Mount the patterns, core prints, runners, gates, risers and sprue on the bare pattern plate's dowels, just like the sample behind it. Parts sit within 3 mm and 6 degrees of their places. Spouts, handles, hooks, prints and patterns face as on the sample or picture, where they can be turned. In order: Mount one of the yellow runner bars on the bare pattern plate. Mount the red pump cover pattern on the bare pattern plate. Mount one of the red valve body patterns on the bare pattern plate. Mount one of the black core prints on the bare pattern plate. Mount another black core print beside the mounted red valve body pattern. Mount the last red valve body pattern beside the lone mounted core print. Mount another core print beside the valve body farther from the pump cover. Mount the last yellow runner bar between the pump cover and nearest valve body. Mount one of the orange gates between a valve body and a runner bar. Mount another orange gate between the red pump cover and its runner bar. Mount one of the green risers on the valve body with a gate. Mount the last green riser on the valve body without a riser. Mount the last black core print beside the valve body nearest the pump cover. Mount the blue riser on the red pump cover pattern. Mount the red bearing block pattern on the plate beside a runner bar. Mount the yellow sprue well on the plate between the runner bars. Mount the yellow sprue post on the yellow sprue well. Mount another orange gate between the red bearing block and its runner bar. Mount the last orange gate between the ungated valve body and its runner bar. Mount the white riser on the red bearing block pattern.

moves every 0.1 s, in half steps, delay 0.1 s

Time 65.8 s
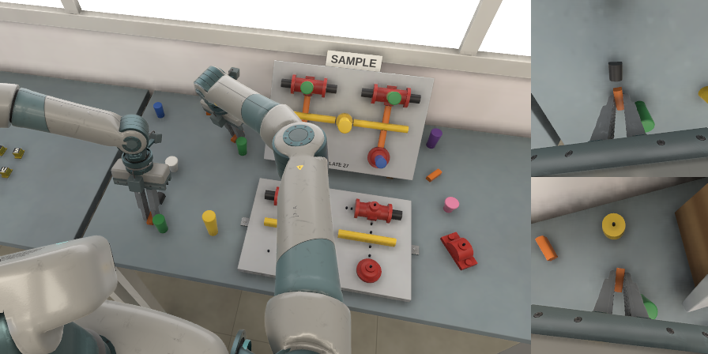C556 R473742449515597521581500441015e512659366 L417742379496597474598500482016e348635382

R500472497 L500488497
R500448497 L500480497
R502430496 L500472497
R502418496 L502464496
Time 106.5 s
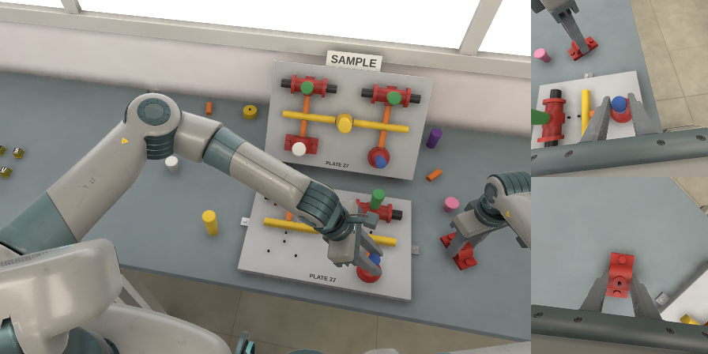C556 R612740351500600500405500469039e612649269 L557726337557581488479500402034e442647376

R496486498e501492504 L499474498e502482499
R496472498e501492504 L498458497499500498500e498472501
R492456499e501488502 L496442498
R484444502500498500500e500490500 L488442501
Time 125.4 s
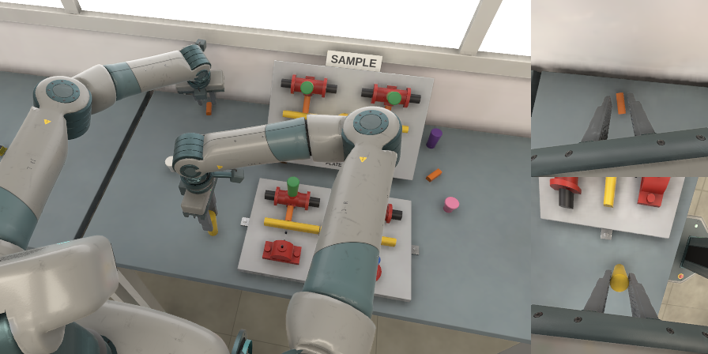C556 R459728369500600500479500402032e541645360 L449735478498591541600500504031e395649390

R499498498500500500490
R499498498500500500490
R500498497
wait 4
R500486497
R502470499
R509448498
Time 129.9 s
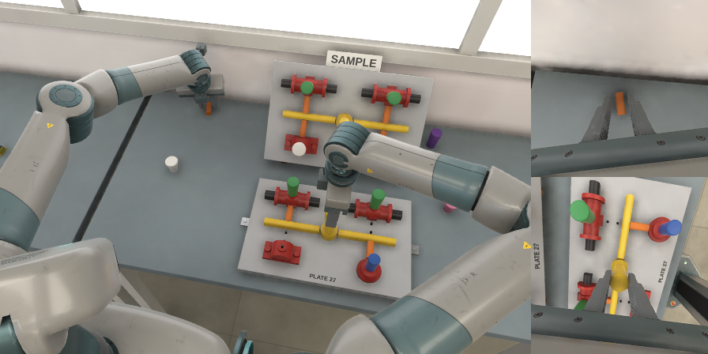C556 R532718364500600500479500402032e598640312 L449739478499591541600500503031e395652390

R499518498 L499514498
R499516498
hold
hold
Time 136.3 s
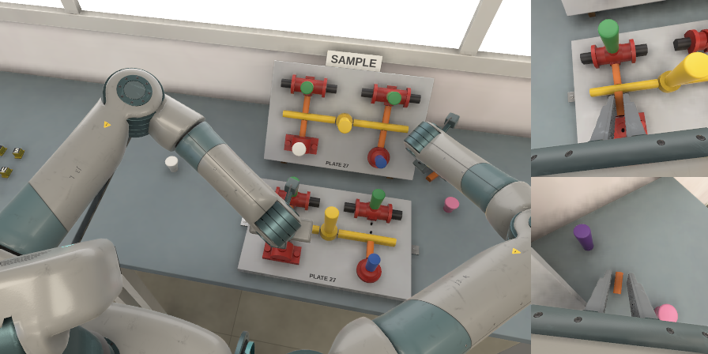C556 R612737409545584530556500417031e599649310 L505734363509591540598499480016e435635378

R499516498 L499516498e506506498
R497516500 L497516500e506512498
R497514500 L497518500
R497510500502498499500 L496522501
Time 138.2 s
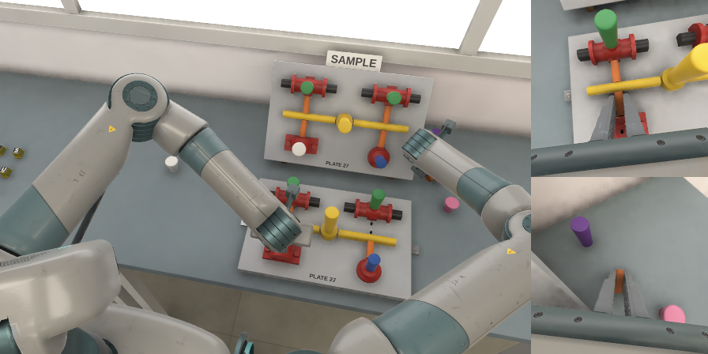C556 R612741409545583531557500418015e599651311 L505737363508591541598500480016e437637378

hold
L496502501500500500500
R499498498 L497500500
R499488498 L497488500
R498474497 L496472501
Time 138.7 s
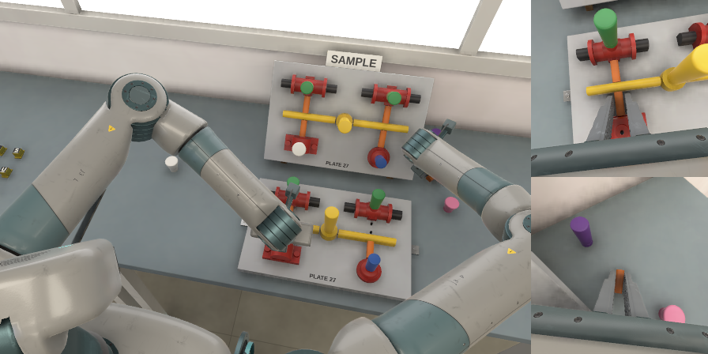C556 R612741409545584531557500418015e599651311 L506737363508591540598500480022e436637378

R495452494500498500500 L486450505
R492434483502496499500e513468478 L472440513498500501500e464452512
R491426462502490499500 L450446530494500502500
R487432440500482500500 L430460547491500502500
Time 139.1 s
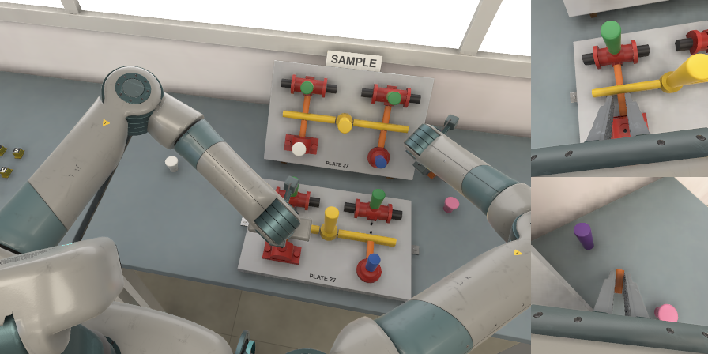C556 R612733408545583532558500418015e601646306 L503730365508592539598500480023e431630380

R479450416500474500500 L410478563487500502500
R467466400500468500500 L400490573485500504500
R454482389500466500500 L395496577484500505500e370494533
R441492389498464501500 L392498576484500505529e371494525
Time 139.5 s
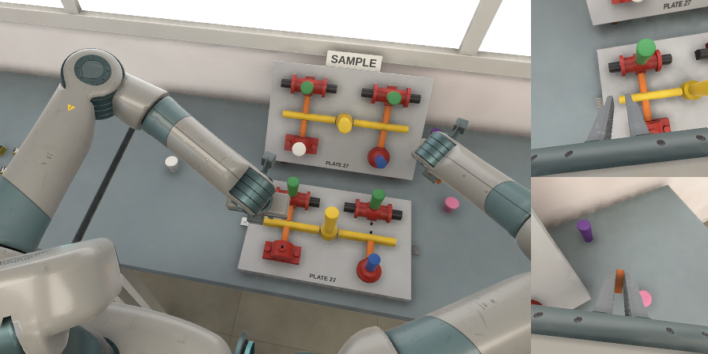C556 R608725394540583539570501428015e609644287 L489726376507594532598500479023e410628386

R426498395498464501500 L392498576485500504500e369496519
R413500405498462501500 L391500577484500502500e371502512
R399500419500462500500 L391498577484498502500
R388500434500462500500 L391498577482498503500
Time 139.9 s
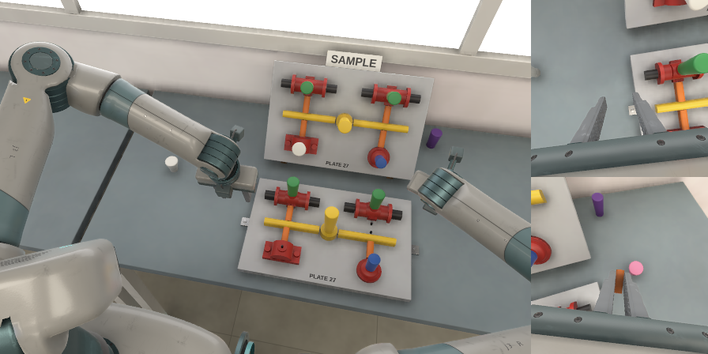C556 R596725376531583546583500445015e612645270 L470726389505597523598500479052e387627389

R380500453500462500500 L391498577484500505500
R376500468498462501500 L392500579484500505500
R378500481498464501500e498496524 L392500579484500505500e409510489
R386500491498466501500 L391500577485500504500e418512487
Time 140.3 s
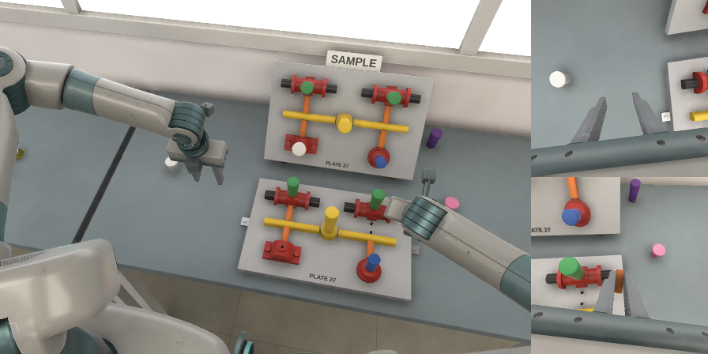C556 R577725369520583552593500464015e612646268 L452726402503599513598500480052e369629387

R408502497500472500500 L394498575485500504500e426508485
R430508500500480500500 L399498571485500504500
R458522501500488500500 L414504559487500502500
R480536500 L432510546491500502500
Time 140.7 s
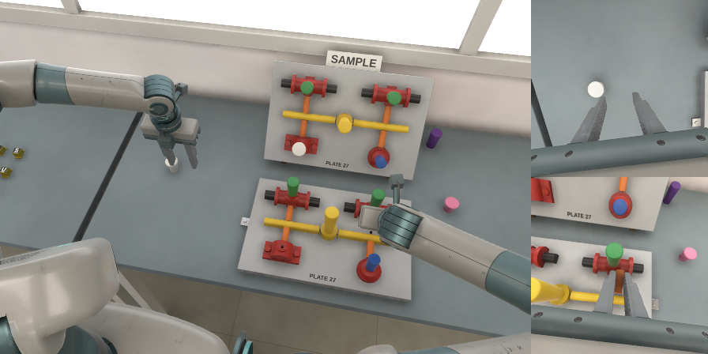C556 R562726368512583554598500479015e611646274 L435726415501600504598500479052e357631385

R492542499 L457518530
R498536497 L478522514498500501500
R498524497 L491516504
hold
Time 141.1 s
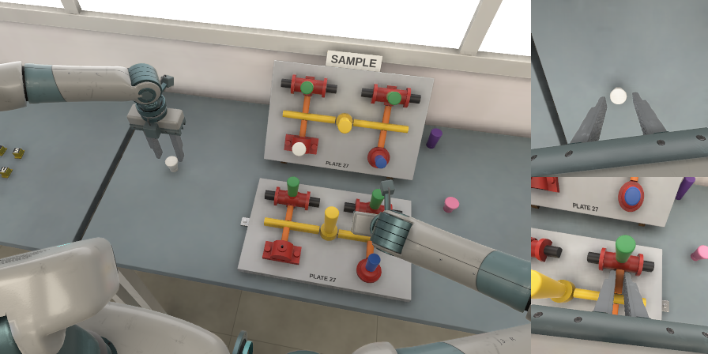C556 R560732368511583554598500480015e611649276 L428729420501600500598499479052e355634385

hold
hold
hold
L499508498
R497498500 L499516498
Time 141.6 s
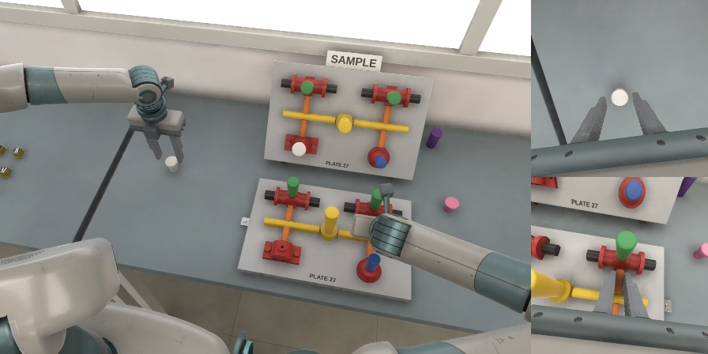C556 R560733368511583554598500480015e611649276 L427730420500600500598500479052e355635385

R497504500 L499526498
R497510500 L499530498
R496514498 L499534498
R496516498 L498532497e515518506
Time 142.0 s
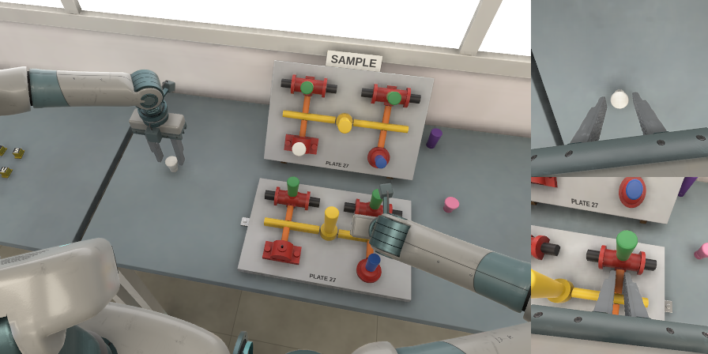C556 R560735368511583554598500480015e611649277 L428734420500600500598500479052e355638385

R498518497 L499526498
R498520497498500501500 L499518498
L497512500
hold
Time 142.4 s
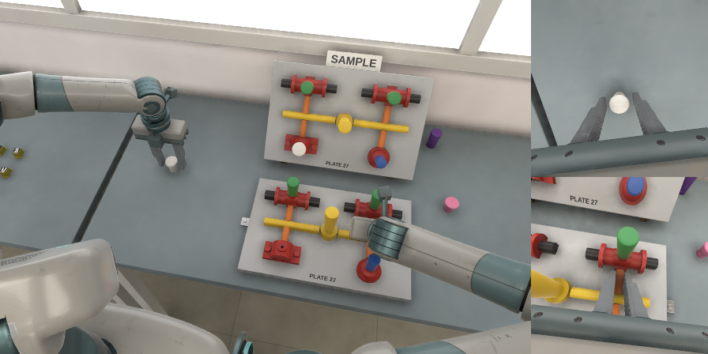C556 R560736368511583555598500480015e611650277 L428739420500600500598500479052e356639386

hold
L500500500500500500460
L500498500500500500460
L499498498500500500465
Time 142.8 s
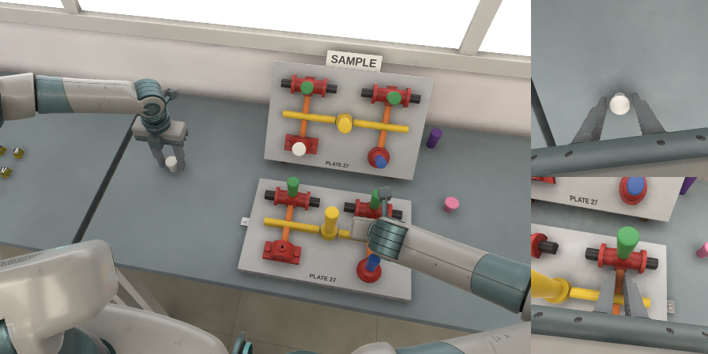C556 R560736368511583555598500480015e611650277 L427739420500600500598500479035e356640386

L499498498
hold
R496508498
R496504498 L500500500
R496502498
L499500498
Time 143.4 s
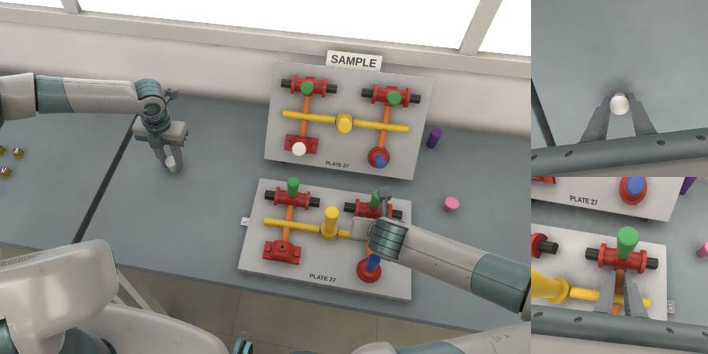C556 R560736368511583555598500480015e611650277 L428739420500600500598500479035e356640386

hold
hold
R496502498498500501510
R496502498498500501507
hold
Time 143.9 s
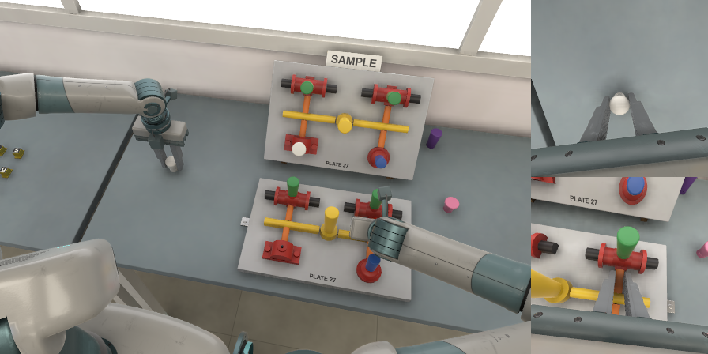C556 R560736368511583554598500480022e611650277 L428739420500600500598500479035e356640386

hold
R500494500 L499494498
R500486500 L500482497
R500472500502500499500 L510462487
R499458498 L525438474
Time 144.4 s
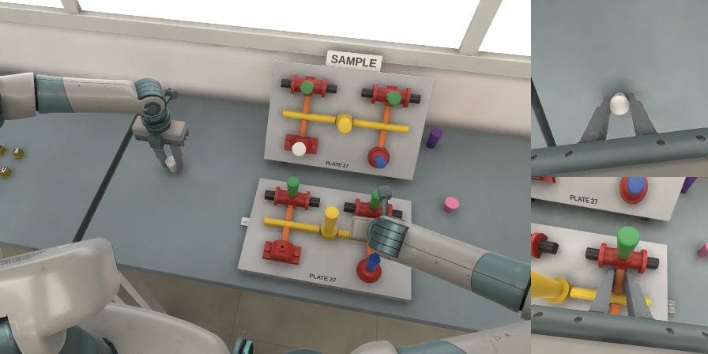C556 R560735369511583554598500480022e611650277 L428738420500600500598500479035e356638385

R502446493 L545424454e524454502
R510438487 L563420438e538448504
R523436478 L576426425e552450506
R538438467 L586436418
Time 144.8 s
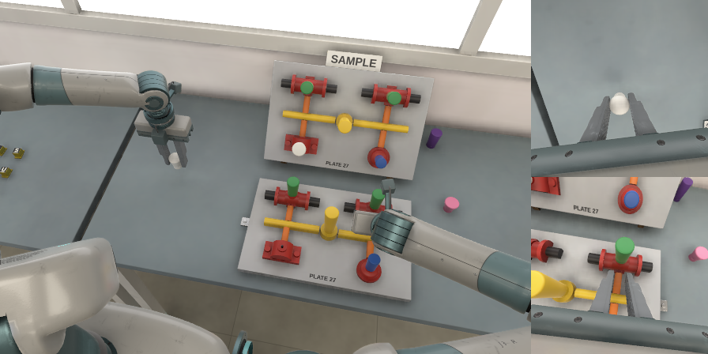C556 R561727367511583555598500480022e612647271 L436726413500600501598500479035e361630386

R552448459500500500540 L591454411
R566458455500500500540 L595472406
R582472459500500500540 L598488404e593484510
R593484467500500500527 L598496404
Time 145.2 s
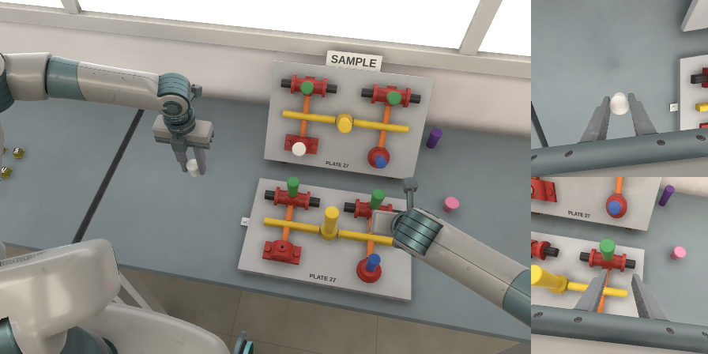C556 R571718361511583554598500480073e612647254 L452719398500600501598500479035e374625387

R597492482 L598498404
R599496495 L596500405
R595498506 L597500407
R585498513 L599500405e614498492
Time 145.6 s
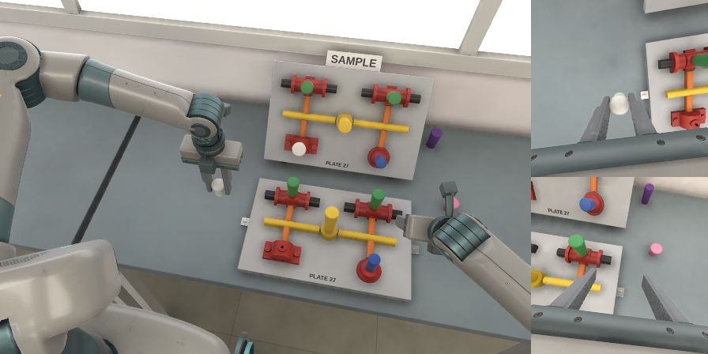C556 R587717358510583554598500481090e611648243 L469719382500600501598500479035e391624388

R569498518 L598500404
R553498518 L598498404
R535500514 L596498405
R519502508 L595498406
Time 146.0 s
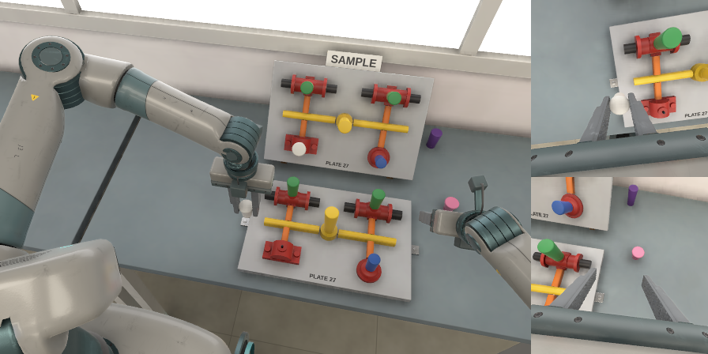C556 R599718362510583554598500481090e611648243 L486719366500600500598500479035e411623385

L585502416e603506470
R500500500502500499500 L570508430e588508471
L547514450
L526520471
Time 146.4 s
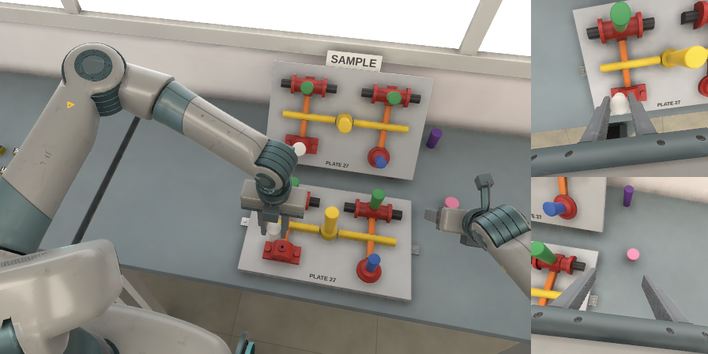C556 R601718362511583555598500481090e611648243 L501720353500600500598500479035e427624381

L510520487
hold
hold
hold
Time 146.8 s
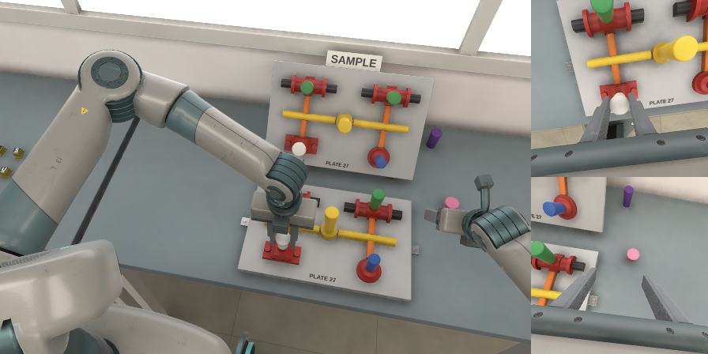C556 R601718362511583555598500481090e611648243 L503723351500600500598500479035e429626380

hold
L496498498
L496500498
L496504498
L496510498
L498516497
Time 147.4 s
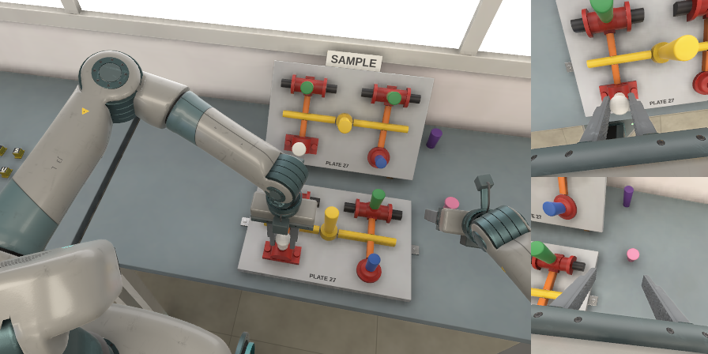C556 R601718362511583555598500481090e611648243 L503724351500600500598500479035e429627380

L499518498
L499522498
L499522498
hold
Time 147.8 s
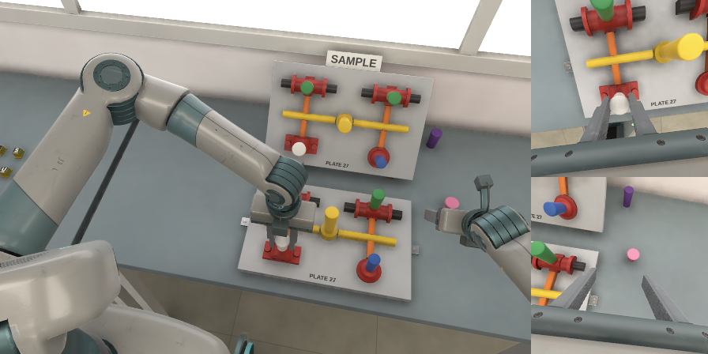C556 R601718362511583555598500481090e611648243 L503725351500600500598500479035e429628380

hold
L499512498
L499506498
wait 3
L499506498500500500510
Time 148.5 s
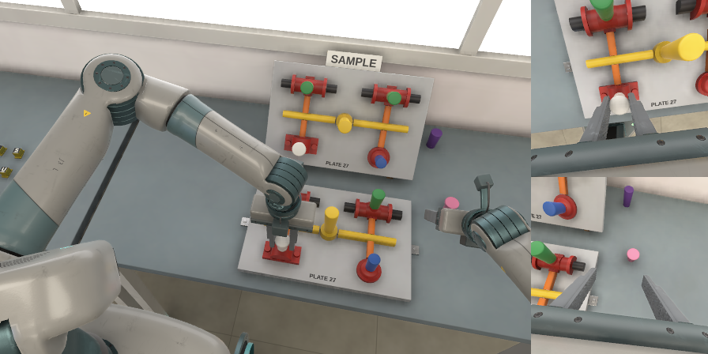C556 R601718362511583555598500481090e611648243 L503725351500600500598500479035e429628380

L499506498500500500507
hold
hold
L496494498
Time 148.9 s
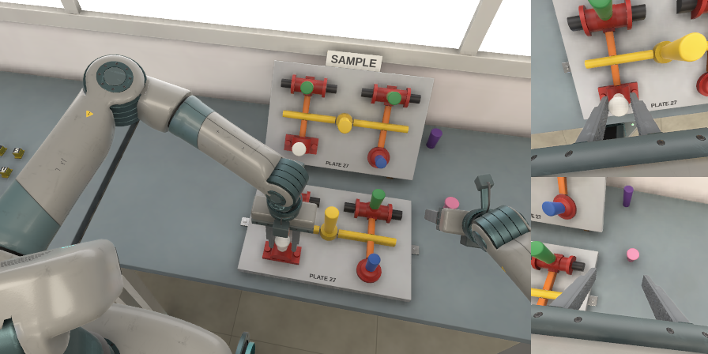C556 R601718362511583555598500481090e611648243 L503727351500600500598500479042e429629380

L496482498
L498468497
L498452497
L496442498
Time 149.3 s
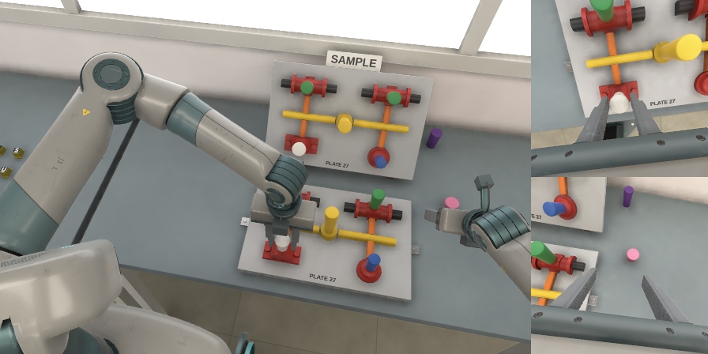C556 R601718362511583555598500481090e611648243 L503722350500600500598500479042e428626380

L484446499e486466498
L468458501500500500540e472466503
L440476503500500500540
L414488505500500500534
